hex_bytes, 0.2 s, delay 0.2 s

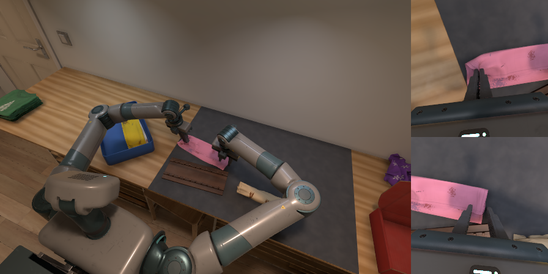R 129 888 647, 6 97 24, 86 7 -51, 39. L -75 901 789, 23 96 14, 83 -12 -55, 3. Base. Camera 1820, 3 74 67, 100 -3 0

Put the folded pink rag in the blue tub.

7F2809836800800800B1F800800800800800800F48800800800
